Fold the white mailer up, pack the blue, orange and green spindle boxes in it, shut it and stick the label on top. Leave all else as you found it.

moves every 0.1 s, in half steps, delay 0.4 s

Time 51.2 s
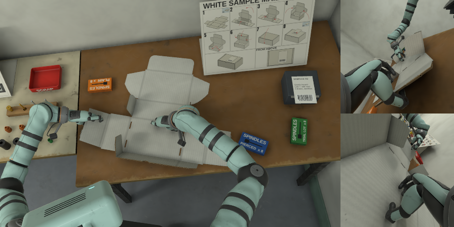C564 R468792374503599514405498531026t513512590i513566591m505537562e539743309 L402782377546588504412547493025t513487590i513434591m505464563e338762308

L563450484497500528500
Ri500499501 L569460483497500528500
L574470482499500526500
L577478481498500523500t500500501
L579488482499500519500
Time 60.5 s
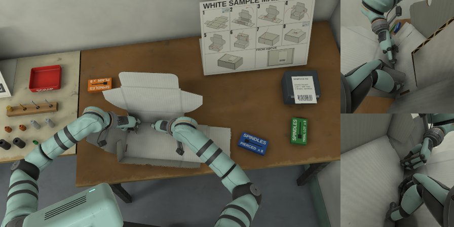C564 R468792373506595532406495533025t512513590i513565592m505537562e535760300 L437788372506599512403509476000t514463602i518454606m505455604e353757323

R503514502
R507480493500502503500
R512442484499506504500
R513428475499514509500t500499500
R515436469495524514500t497503498
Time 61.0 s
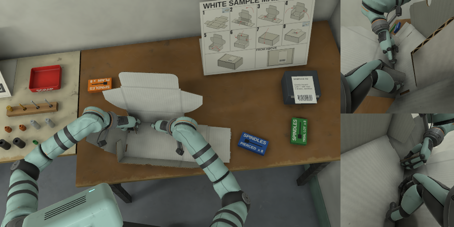C564 R468792373507595532406495534025t512513590i513565592m505537562e527770296 L437788372506599512403509476000t514463602i518454606m505455604e353757323

R518444468493530517500e519500484
R519448470490530517500
R518452468491530516500
R516454470491530516500
R513468475493530517500
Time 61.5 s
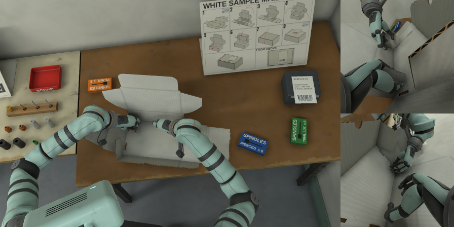C564 R471778367504596529412489547027t515511591i513565592m505537562e534767295 L437788373505599513403508476000t513464602i518454606m504455604e352757323

R510486480494528518500 L497512500
R507494483493528520500
R507496483493530520500e493524475
R506496482496530519500
R506496482496528519500
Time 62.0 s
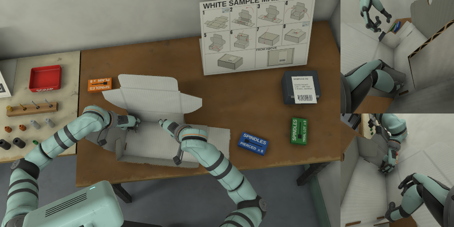C564 R476767359495597522432480571026t514513591i513565592m505537562e539766291 L437788373505599513403508476000t513464602i518454606m504455604e352757323

R506498482494528518500
R506498482494528518500
R506496482494528518500
R506496482494528518500
R507498483494530518500
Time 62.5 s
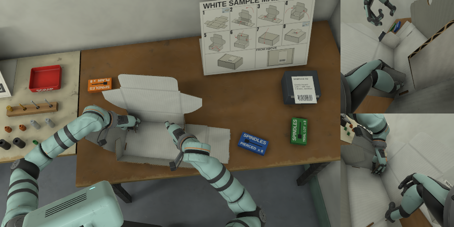C564 R477766353482596520459474587026t514513591i513565592m505537562e538772284 L437788373505599513403508476000t513464602i518454606m504455604e352757323

R506498482494530518500
R506496482494528518500
R506496482496528519500
R506498482496530519500
R507498480494530518500
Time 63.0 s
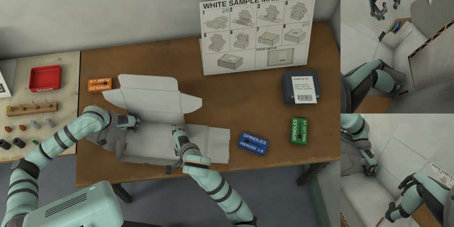C564 R479765348470593522490474596026t514513591i513565592m505537562e536778278 L437788373505599513403508476000t513464602i518454606m504455604e353757323

R507496480494528518500 Lt503479490
R504496483494526518500
R503498490497516510500
R500498497499506502500
hold
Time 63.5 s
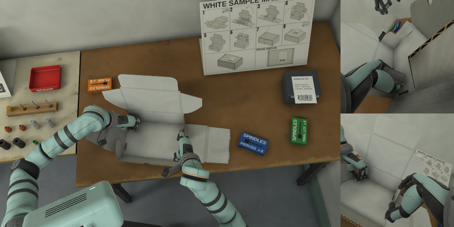C564 R481764343460587528522480595026t514513591i513565592m505537562e530784272 L437788373505599513403508476000t513464602i518454606m504455604e353757323

hold
hold
Rt500497504i500506503m500501504
Rt500486510i500520505m499510521
Rt500473508i503535501m498539533
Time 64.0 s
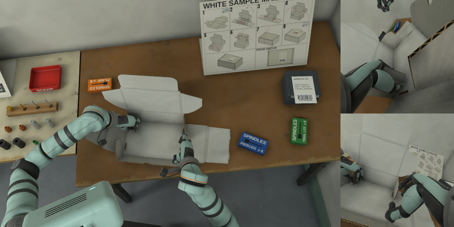C564 R481764342458585530533483593026t514513591i513565592m505537562e525786270 L437788373505599513403508476000t513464603i518454606m504455604e353757323

Rt499465498i504534496m499566524
Rt499470490i504521494m500563506
Ri503511495
hold
Rt500498496m500504497
Rt499499498e492504497
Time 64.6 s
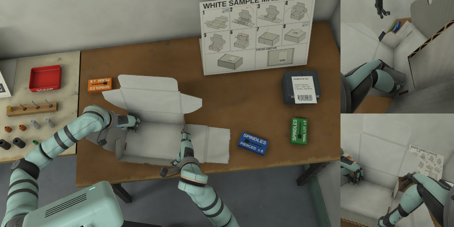C564 R481764342458585530533483593081t513481599i516603593m503586599e525786270 L437788373505599513403508476000t513464603i518454606m504455604e353757323

Rt500500499e467514494
R498498499e445520491
Re437520489 Lt504478489
R500498500500500500500e449514493
Re475506497
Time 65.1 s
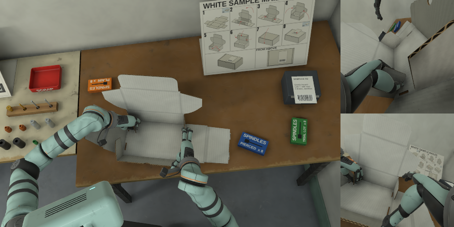C564 R481764342458585530533483593081t512469589i518610590m504611591e524787269 L437788373505599513403508476000t513464603i518454606m504455604e353757323

hold
hold
R496514495t500505504i500495504m500495504e523500485
R494528491e532502469
R497534490t500504504i500495504m500495504
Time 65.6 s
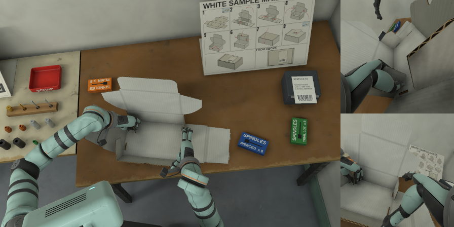C564 R481764342457585530532483593081t513469589i518610590m504611591e512791267 L437788373505599512403508476000t514464603i518454606m504455604e353757323

R497532493i500496503m500496503
R499522502499500502500
R502512514497500500500t500501501m500498502
R505502531494498501500m499500500
R507494542494496501500t500505503i500494503m500497501
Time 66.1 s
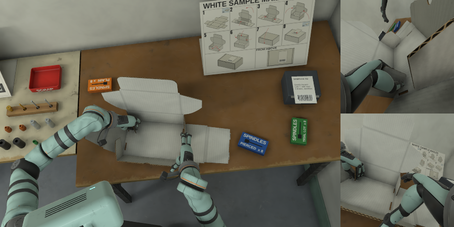C564 R480770340458585530533483593081t513474593i518605594m504606595e516791262 L437788373505599512403508476000t514464603i518454606m504455604e353757323

R506492546494496501500t500499499i500500501m500499500
R506492543494498501500t499505503i500498501m500498501e521480547
R505500528493496503500t498502501i500502498m500501500e526484533
R506508512490494503500t498503502e515492513
R505514503493496503500i500502499
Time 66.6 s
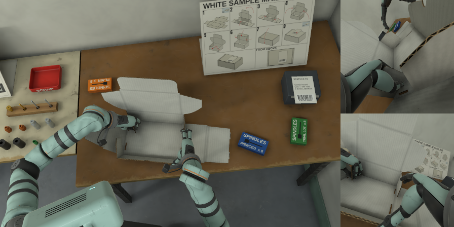C564 R481772347456586526531487594081t514475595i518600597m503602597e517790265 L437788373505599512403508476000t514464603i518454606m504455604e353757323

R502516501496496502500
R501518498494496501500t498501501
R503518500490494500500
R504516501489494502500t497501500i498500500
R504514501490494503500
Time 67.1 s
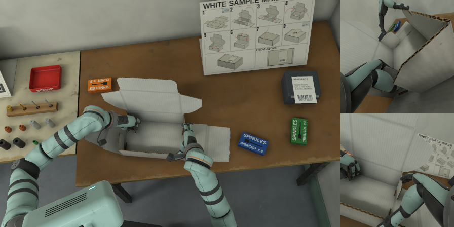C564 R482774352453586517526495596081t514476596i519602596m503603597e521787272 L437789373505599512403508476000t514464603i518454606m504455604e353757323

R502510501493496503500i496501500m502497502
Ri495501499
Rm504494503
Ri494501499
Rm504493504 Lt502481491i499516493m500505498
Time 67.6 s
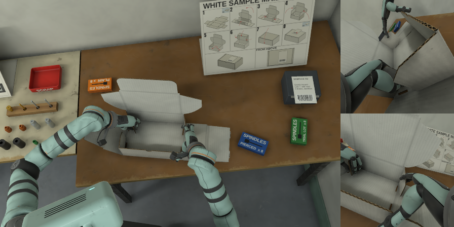C564 R483777351451587509522502597081t513476595i521602596m501606595e523786272 L437789373505599512403508476000t514464603i518454606m504455604e353757323

Ri494502499m505492504 Lt501493497i500506498m500502499
Ri493502498m505491504 L499504502t500501500i501500500m500499500
R499504502496498502500m506491504 L499502502i502499500m500499500
Rt499502501m506490504 L500500500t500501500i501498500m500498500
Ri492503497m507490504 L500498500t500501500i501497500m500498500
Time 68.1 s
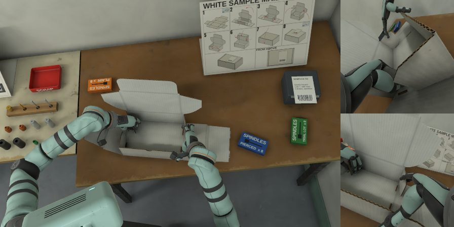C564 R483777351452587509522502597081t512476595i520601597m501606596e523786272 L437789373505599512403508476000t513465603i515454606m505455604e353757323

Rm507489504 L498494499t500505500i500493500m500495500
Rt500501501i492504497m508488505 L493474495497498500500t499513500i500487499m500489501
Ri491504497 L487452491t499521500i500485499m499484501
Ri491504497m508487505 L483438490496500499500t499521500i500484499m499481501
Ri491504497m509486505 L481434489494500501500t500515501i500487500m499485501
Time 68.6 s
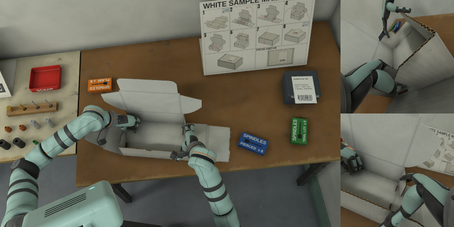C564 R484777352452587509522503597081t512476595i519600597m501606596e523786273 L436788373505599511403508475003t514468604i518451606m505453604e353757323

Rt501501500 L483422490494506498500
Rm509485505 L481412489493512495500m500497500
Rt501501500i490503496m510484505 L461416489494516491500
L438426490495520489500
Rt500499500i493501499m508488504 L424438493495522487500e456480476
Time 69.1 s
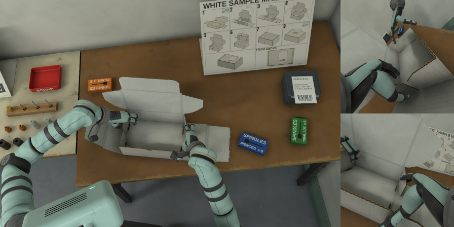C564 R484777352452587509522502597081t512477596i519602597m501606596e523786273 L432774371505600508403507475050t513492604i518430605m504430606e348749325

Rt500504503i497497502m504493503 L416450494496520485500e455490470
Rt500504502i498496502m503495502 L408470498498516486500
Rt500504502i499496502 L402488504499514487500
L399498507499512487500
Rm502496502 L405500506498510489500
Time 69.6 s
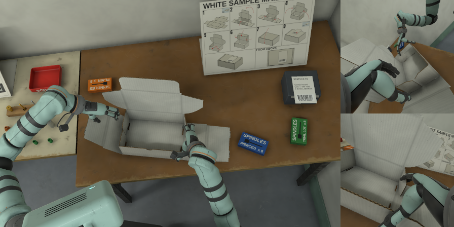C564 R484777352452587509522503597081t513475595i519601597m501606596e523786273 L418754368516599503402516491053t513494605i518428606m504428605e338738323

Rt499503501 L439500503499506494500
Rt500503502i498499501m502495503 L479500502
hold
Rt500501501m502495503
L501498498500500500500
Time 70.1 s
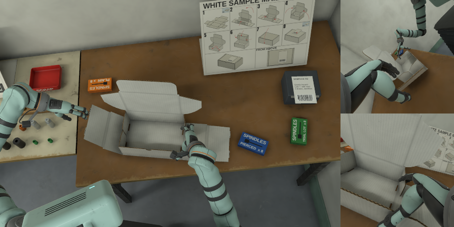C564 R483778352451587508522503598081t513479597i520596600m501605596e523786273 L392751369528596500404528502053t513494605i518428606m504428605e326737312

Rt499500500 L500498497
Rt499499499i498501499 L492510497500500497500
L475538497499500494500
L472562497499502492500
L498566496500504490500
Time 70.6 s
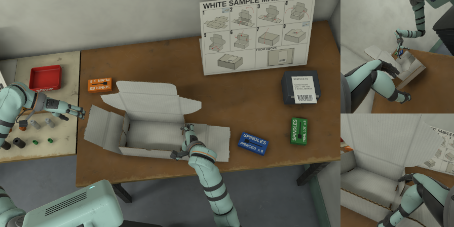C564 R483778352451587508522503598081t513480598i520595601m501604597e523786273 L391751369528596500404528502053t513494605i518428606m504428605e325737311

L525562496500504493500
L535560496500504493500
L541546495500504493500
L551512494501502496500
L559484493501500496500
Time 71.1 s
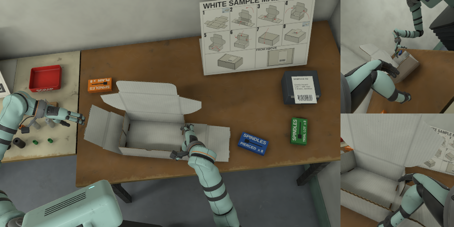C564 R483778352451587508522504598081t513479597i520595600m501604597e523786273 L389765369535594498406535504053t513494605i518428606m504428605e325745307

L561476490499500494500
L561476490499500494500
L563478491501500496500
L563482491500500493500
Rt500499500 L565486492500500493500m500499500
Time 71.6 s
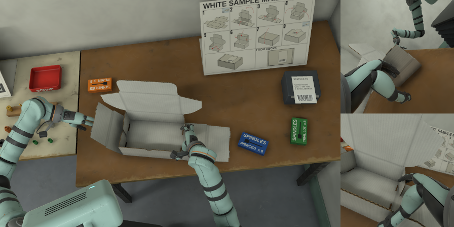C564 R483778352451587508522504598081t513479597i520595600m501604597e523786273 L402771367540592497408540506053t513494605i518428606m504428605e331753309

R500502497 L565492492500498493500
L564496489500500493500
L559506493499500492500
L547522499500500493500
L535536503501500496500i500494500
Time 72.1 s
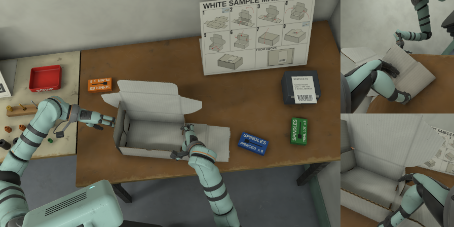C564 R483778352451587508522504598081t513479597i520595600m501604597e523786273 L420766365544590497411545506053t513494605i518428606m504429605e338756314

L519546501500500500500
L507544500500498503500
L501526498i500501500
L500510497500500503500
Lm500502500
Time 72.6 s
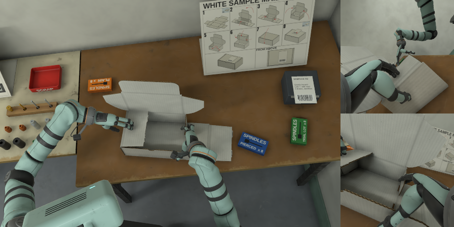C564 R484778352451587508522504598081t512478597i521596600m500604597e523786273 L432772365550587497414550506054t513494605i518428606m504428605e346762316

Lm500503500
L501504498501500506500t500497500i501500500m500501500
L508510499502500518500t500496500m500500501
L514516498502500528500
L514518498502500531500t500497500
